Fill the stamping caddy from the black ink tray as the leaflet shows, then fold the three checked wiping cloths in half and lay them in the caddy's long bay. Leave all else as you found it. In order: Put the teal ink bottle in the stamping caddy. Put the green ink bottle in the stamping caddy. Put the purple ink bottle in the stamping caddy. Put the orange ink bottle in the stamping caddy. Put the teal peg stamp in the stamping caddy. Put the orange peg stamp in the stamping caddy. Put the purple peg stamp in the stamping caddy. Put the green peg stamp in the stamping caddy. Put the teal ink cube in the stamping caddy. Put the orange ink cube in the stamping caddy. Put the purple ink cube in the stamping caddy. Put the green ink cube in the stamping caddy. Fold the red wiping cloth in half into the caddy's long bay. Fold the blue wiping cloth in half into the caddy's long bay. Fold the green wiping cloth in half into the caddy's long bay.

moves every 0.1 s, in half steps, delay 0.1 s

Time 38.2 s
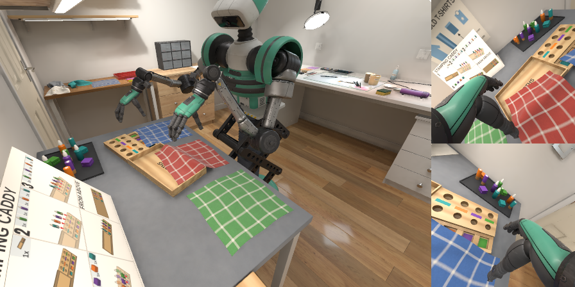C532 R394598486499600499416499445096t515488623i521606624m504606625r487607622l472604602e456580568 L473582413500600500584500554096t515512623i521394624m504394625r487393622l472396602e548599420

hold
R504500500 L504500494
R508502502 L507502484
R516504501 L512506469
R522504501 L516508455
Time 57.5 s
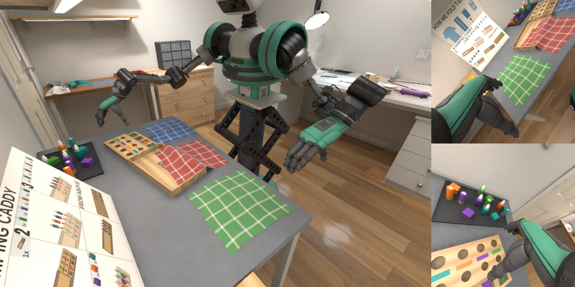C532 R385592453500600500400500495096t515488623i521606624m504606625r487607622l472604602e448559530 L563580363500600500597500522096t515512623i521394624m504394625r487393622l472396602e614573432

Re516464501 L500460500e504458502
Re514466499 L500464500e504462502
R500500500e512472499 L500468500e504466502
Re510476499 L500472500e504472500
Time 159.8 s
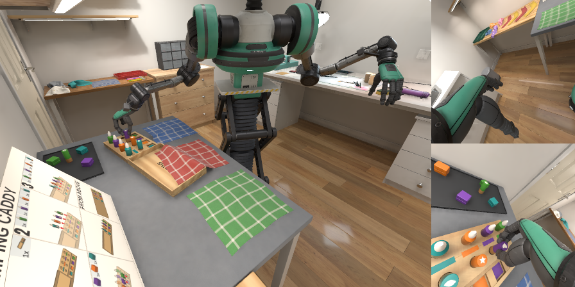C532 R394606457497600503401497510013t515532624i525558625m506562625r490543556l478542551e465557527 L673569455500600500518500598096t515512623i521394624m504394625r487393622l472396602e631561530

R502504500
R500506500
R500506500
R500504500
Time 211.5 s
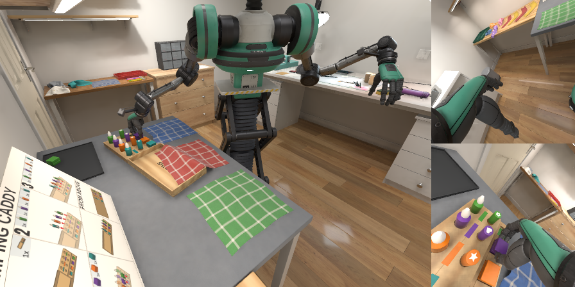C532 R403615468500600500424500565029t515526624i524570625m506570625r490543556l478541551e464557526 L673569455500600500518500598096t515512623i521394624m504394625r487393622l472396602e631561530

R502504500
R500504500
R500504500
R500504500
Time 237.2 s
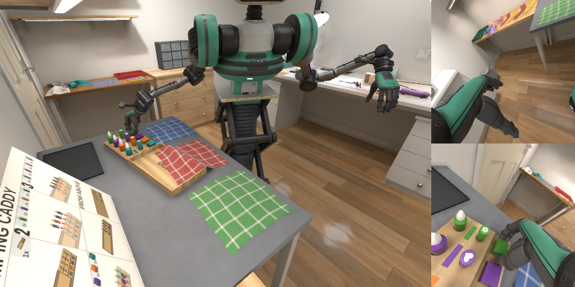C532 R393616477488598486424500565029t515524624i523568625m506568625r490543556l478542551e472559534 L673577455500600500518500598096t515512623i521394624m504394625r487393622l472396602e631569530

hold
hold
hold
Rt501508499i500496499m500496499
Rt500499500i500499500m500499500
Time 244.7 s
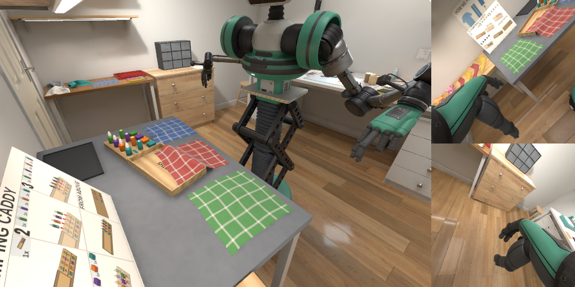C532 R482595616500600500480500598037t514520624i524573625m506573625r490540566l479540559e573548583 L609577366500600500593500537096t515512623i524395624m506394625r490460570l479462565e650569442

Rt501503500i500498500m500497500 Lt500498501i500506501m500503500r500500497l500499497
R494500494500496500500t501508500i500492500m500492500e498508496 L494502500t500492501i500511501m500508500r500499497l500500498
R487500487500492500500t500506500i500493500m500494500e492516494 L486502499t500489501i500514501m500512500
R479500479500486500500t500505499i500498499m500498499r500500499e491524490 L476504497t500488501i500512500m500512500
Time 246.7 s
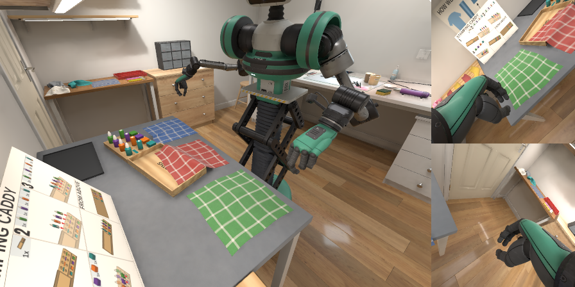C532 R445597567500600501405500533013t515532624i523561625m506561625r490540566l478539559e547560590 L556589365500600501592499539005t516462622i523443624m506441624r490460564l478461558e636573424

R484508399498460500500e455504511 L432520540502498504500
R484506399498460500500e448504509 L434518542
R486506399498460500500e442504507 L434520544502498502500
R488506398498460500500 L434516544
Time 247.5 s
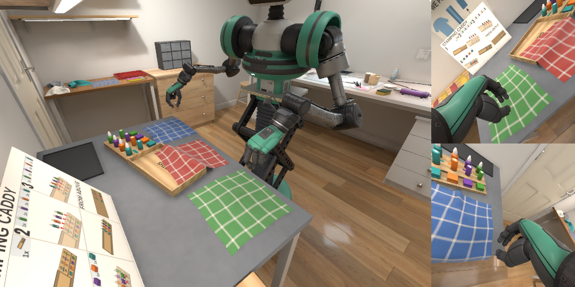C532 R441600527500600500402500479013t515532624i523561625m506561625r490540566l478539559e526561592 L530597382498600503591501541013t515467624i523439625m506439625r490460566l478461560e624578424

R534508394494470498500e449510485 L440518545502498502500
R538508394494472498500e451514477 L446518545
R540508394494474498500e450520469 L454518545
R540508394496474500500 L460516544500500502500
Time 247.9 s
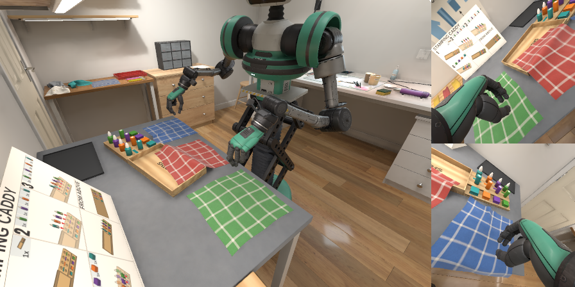C532 R448602505501600498409500458013t515532624i523561625m506561625r490540566l478539559e515564589 L518601391497600504591501542013t515467624i523439625m506439625r490460566l478461560e615582427

R540510398496474500500 L464516544
R541508406496478498500 L468514544
R541510416496482498500 L471516548
R544512423496488498500 L471518550
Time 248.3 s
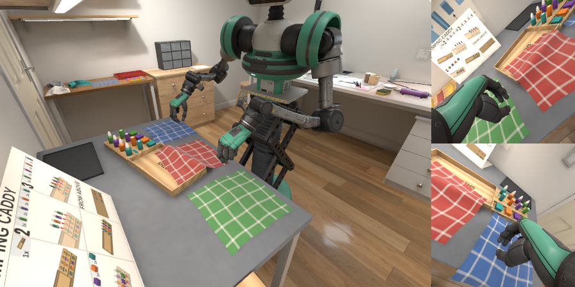C532 R456604484501600497418499443013t515532624i523561625m506561625r490540566l478539559e505569579 L510604400496600504591502542013t515467624i523439625m506439625r490460566l478461560e611584430

R546514429496490500500 L473518548
R548516433498494500500 L474514544
R547516437498494500500 L476512539
R543514446 L480510533
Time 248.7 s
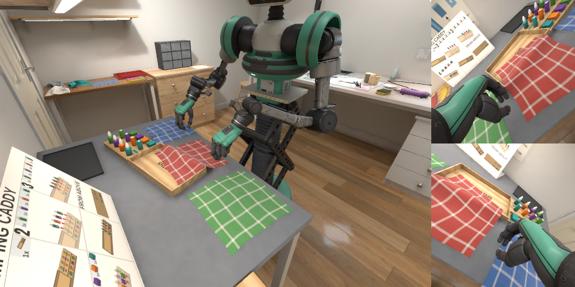C532 R466607468502600495423498437013t515532624i523561625m506561625r490540566l478539559e505578566 L504608411496600504591502542013t515467624i523439625m506439625r490460566l478461560e606586436

R536514456500496500500 L483510527
R526510468 L489506521
R517506479 L493504512
R509502489 L496502506
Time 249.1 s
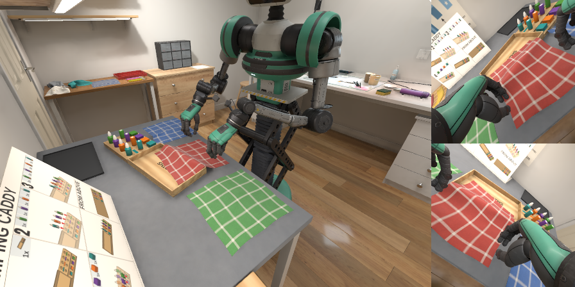C532 R472610460502600496424498435013t515532624i523561625m506561625r490540566l478539559e506580560 L501610416496600504591502542013t515467624i523439625m506439625r490460566l478461560e605586438

R504500496
hold
hold
R498510498 L498508498
R496520498 L496518496
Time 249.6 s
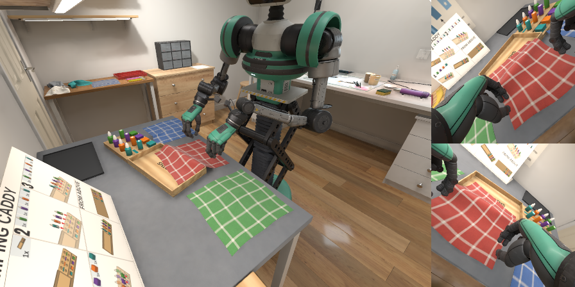C532 R473610458502600495424498435013t515532624i523561625m506561625r490540566l478539559e507581559 L500610417496600504591502542013t515467624i523439625m506439625r490460566l478461560e604586438

R494528496 L494528494
R492528494 L492530494
R492526494 L494526496
R494520496 L496520498
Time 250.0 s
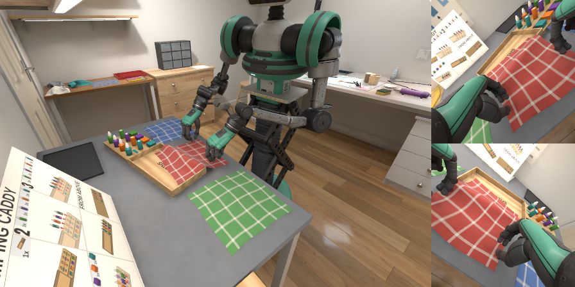C532 R472615457502600495424498435013t515532624i523561625m506561625r490540566l478539559e507581559 L499615416496600504591501542013t515467624i523439625m506439625r490460566l478461560e604587438

R498514498 L498516498
R500510500 L498510500
R500508500 L500508500
R500508500 L500508500
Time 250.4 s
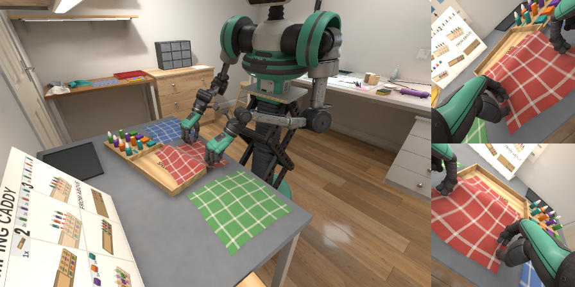C532 R471619457502600495424498435013t515532624i523561625m506561625r490540566l478539559e508582558 L498619415496600504591502542013t515467624i523439625m506439625r490460566l478461560e604587439

R500508500 L500508500
R500508502 L500508500
hold
hold
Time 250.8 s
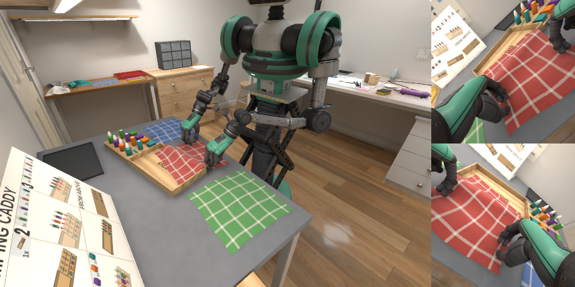C532 R471620457501600495424498435013t515532624i523561625m506561625r490540566l478539559e508581559 L498620415496600504591502542013t515467624i523439625m506439625r490460566l478461560e604587439

hold
R504506504t500504499i500498499m500498499r500500499l501501499 L504504502
R508506506t501509498i500496499m500496499r500500497l501501497 L508504506t499501501m500499501
R515506509 L513504509
R517506511t501507498r500500497 L517504511
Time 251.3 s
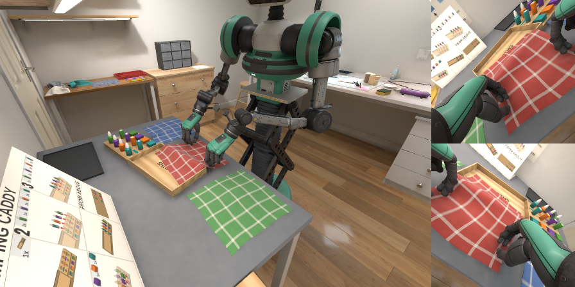C532 R472620457501600495424498435006t515537623i523558624m506559624r490540564l479539558e509581559 L499620416496600504591502542012t515466624i523439625m506438625r490460566l478461560e605587439

R519504513m500498500r500500497l501500498 L521506513t500503500
R519504513t500499500m500499500l500500498 L521506513m500501500
R521504513t499496502i500501501m500500501r500500497l500500498 L521506513
R519504513t499495502r500501498l500501498 L521504513
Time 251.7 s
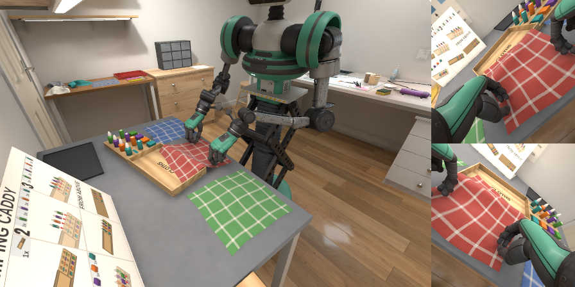C532 R475620460501600495424498435001t516541622i523557624m506557624r490540561l479540555e510581562 L502620418496600504591502542013t515467624i523439625m506438625r490460566l478461560e609587440

R519504515t500496502m500501501l500501500 L521504513t500503501m500501500
R521504515t500498501r500501501l500500501 L521504513
R521506513t500498501r500500502l500499502 L519504513m500501500
R521506513m500499500r500500503l500499502 L519504513t501502501
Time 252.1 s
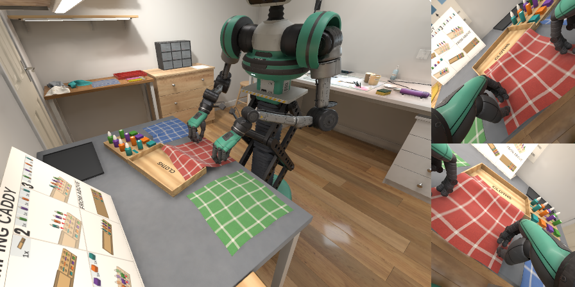C532 R479620462501600495424497435006t515538623i523558625m506559625r490541560l479540555e513580564 L506620421496600504591502542013t515467624i523439625m506439625r490460566l478461560e613586442

R521506513l500500502 L519504513
R521506513r500500502 L521504513
R519506513l501500502 L519504511t501503501
R517504513r500500502 L517504509t500504501
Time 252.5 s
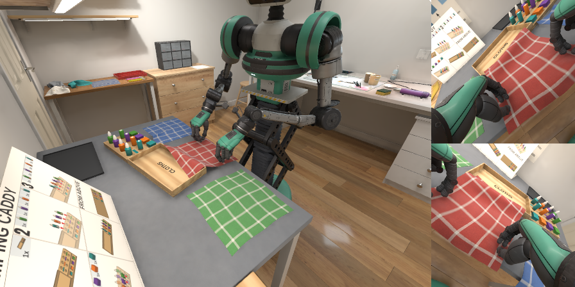C532 R483620464501600495424497435005t515538624i523558625m506559625r490541563l478540557e515580568 L510620423496600504591502542012t515466625i523439625m506439625r490460566l478461560e617586444

R513504509 L510504507
L506504504
hold
Lt500505500
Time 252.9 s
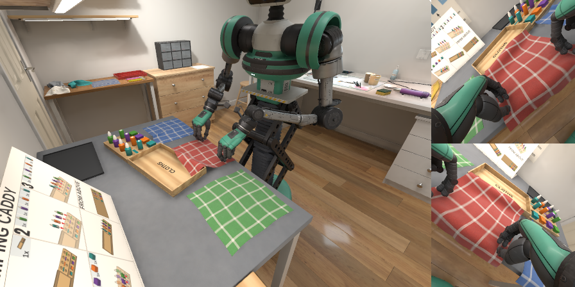C532 R484620465501600495424498435005t515538624i523558625m506558625r491541565l479539558e516579569 L511620424496600504591502542012t515466625i523439625m506439625r490460566l478461560e618586444

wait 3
Lt500503501
hold
hold
Lm500499500
R504506502 L504504502t500503501
R506506504 L506504504
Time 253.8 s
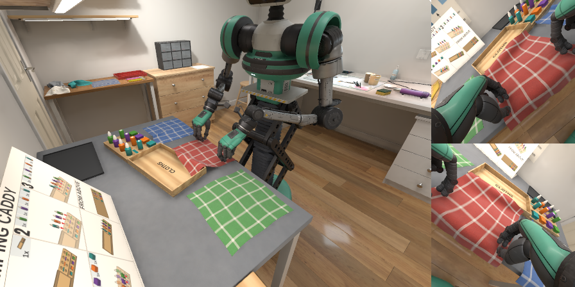C532 R484620465501600495424498435005t515538624i523558625m506558625r491541565l479539558e516579569 L511620424496600504591502542014t515468624i523439625m506439625r490460566l478461560e618586444

R510506507 L510504505t500503501
R510506507t500497501 L510504507
R508506508 L508504506
hold
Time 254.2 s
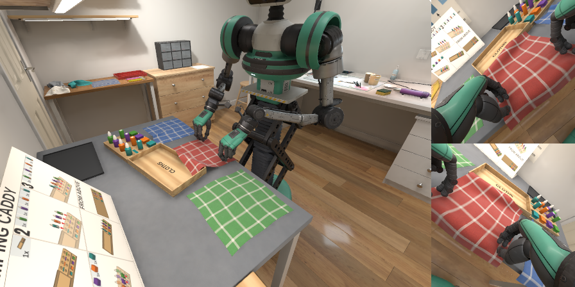C532 R485620466501600495424498435005t515538623i523558625m506558625r491541565l479539558e517579569 L512620425496600504591502542013t515467624i523439625m506439625r490460566l478461560e620585445

R504506504
hold
Lm501500501
hold
R502502502 L502502502
R502496502 L502496502t500504501
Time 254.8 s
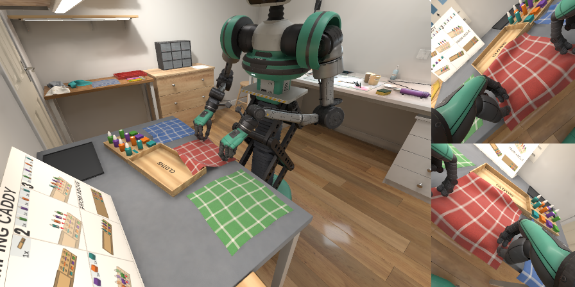C532 R486620466501600495424498435005t515539623i523558625m506558625r491541565l479539558e517579570 L513620425496600504591502542013t515467624i523439625m507439626r490460566l478461560e620585445

R502490502 L502490502
R500484500e490496501 L500484500t500502500m499500500
R496482498t500497500i500503500m500503501r500499501l500500501e488498499 L498482496t500498499
R490482493 L492484492t500497499m499500499
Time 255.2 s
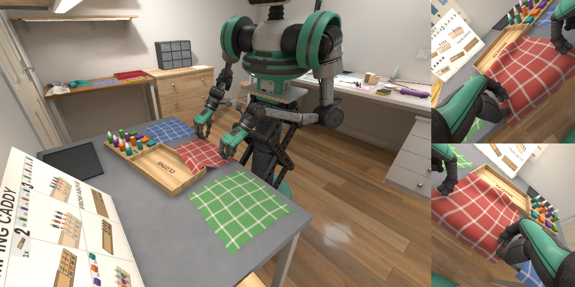C532 R486617466502600495424498435008t515535624i523559625m506558625r491541565l479539558e515578570 L513617425496600504591502542016t515470625i523439625m506439626r490460566l478461560e620585444

R485486491 L487486491
R485486491 L485486491
R490492493 L490490493
R496496496
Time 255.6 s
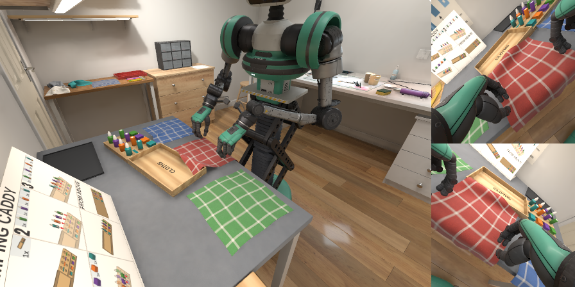C532 R483615465502600495424498435013t515533624i523561625m506561626r491540566l479539559e514579568 L510615423496600504591502542014t515468624i523439625m506439625r490460566l478461560e617586443

hold
hold
hold
L498500500
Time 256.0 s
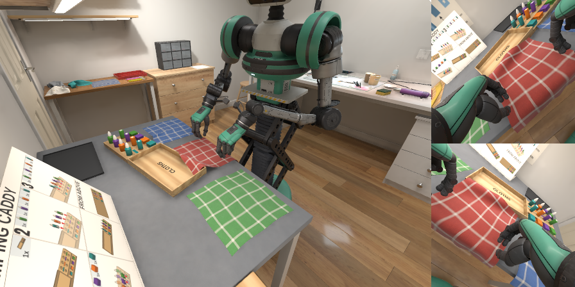C532 R483615465502600495424498435013t515533624i523561625m506561626r491540566l479539559e514579567 L510615423496600504591502542014t515468624i523439625m506439625r490460566l478461560e616586443

Rt500499500i500501500m500501500 Lt500501500i500498500m500498500
R496500496t500493500i500506500m500507500 L494500496t500507500i500492500m500493500
R487500491t500489500i500511500m500511500 L487498491t500510500i500489500m500490500
R477498483 L479498483t500509500
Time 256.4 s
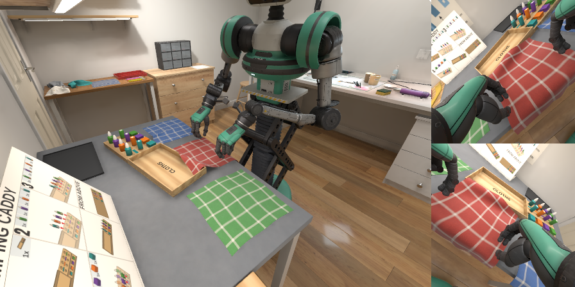C532 R483615464502600495424498435020t515529624i523564625m506564626r491540566l479539559e513579567 L509615423496600504591502542022t515471624i523435625m506435625r490460566l478461560e616586443

R469498478 L471498478
R467500476 L467498476
R465500476 L465498476
R471502480 L471502480
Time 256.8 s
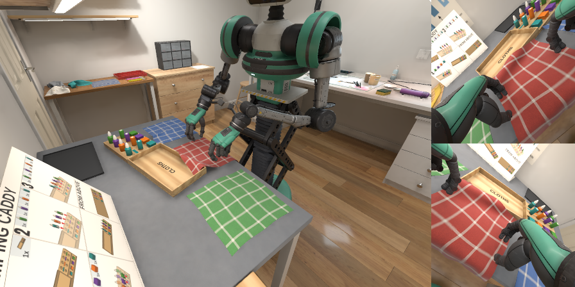C532 R476615460502600495424499435035t515522624i524572625m506572626r491540566l479539559e510581562 L503614418497600504591501542035t515478624i523428625m506428625r490460566l478461560e609586440

R479508485 L479508485
R487512491 L487512491
R494512494 L494514494
R498510498 L496510498
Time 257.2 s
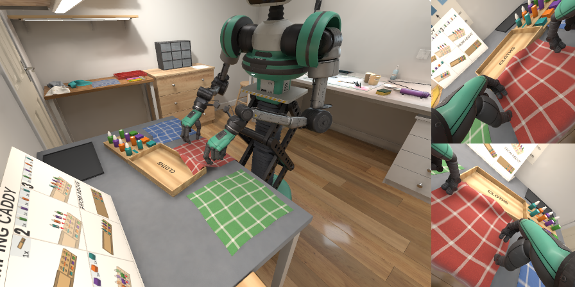C532 R472616457502600496424498435035t515522624i524572625m506572626r491540566l479539559e508582558 L499616415497600504591501542035t515478624i523428625m506428625r490460566l478461560e605587438

hold
hold
hold
R498504500 L502504500
R498508502 L502508500
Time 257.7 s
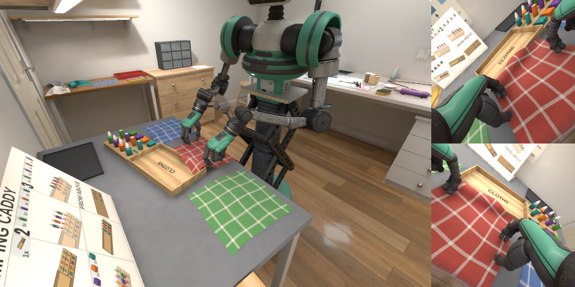C532 R472618457502600495424498435035t515522624i524572625m506572626r491540566l479539559e508582558 L499617415496600504591502542035t515478624i523428625m506428625r490460566l478461560e604587438

R498510502 L500510500
R498510502 L500510500
R498510502 L500510500
R498508502 L500510500
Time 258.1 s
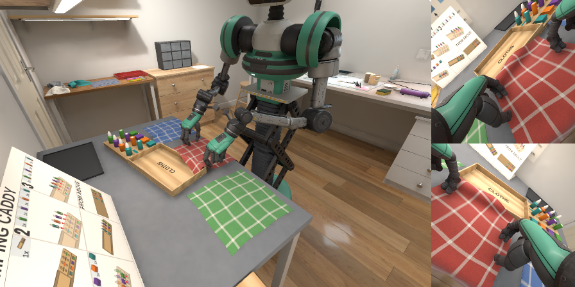C532 R472620457502600495424498435035t515522624i524572625m506572625r491540566l479539559e509582559 L499620415496600504591502542035t515478624i523428625m506428625r490460566l478461560e605587439

R498508502
L500504500
Rm500501500
hold
Rt500503500i500498500m500497500 Lt500497500i500503500m500502500
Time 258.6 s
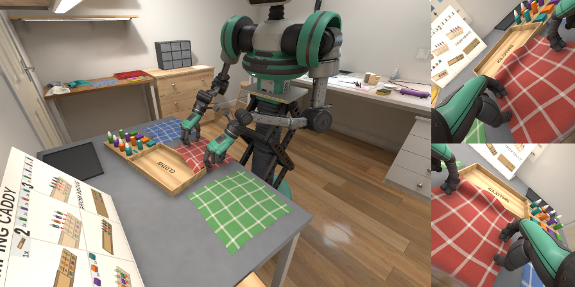C532 R471620457502600495424498435035t515521624i524572625m507572625r491540566l479539559e509582559 L499620415496600504591502542035t515478624i523428625m506428625r490460566l478461560e605587439

Rt500505500i500496500m500495500 Lt500495500i500505500m500504500
hold
Ri500496500m500495500 Lt500495500i500505500m500505500
Rt499500500i500496500m500495500 Lt500495500i500505500m500505500
Ri500496500m500495500 Lt500494500i500505500
